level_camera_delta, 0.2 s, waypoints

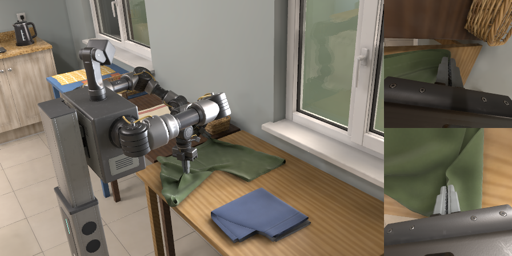R -105 1022 1694, 0 100 0, 85 0 -53, 3. L 10 1030 2054, 56 74 37, 62 -67 40, 3. Base. Camera 1836, -3 43 90, 100 8 0

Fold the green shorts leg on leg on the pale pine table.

R511488491500500501502 L500500500500500500497 B500500500
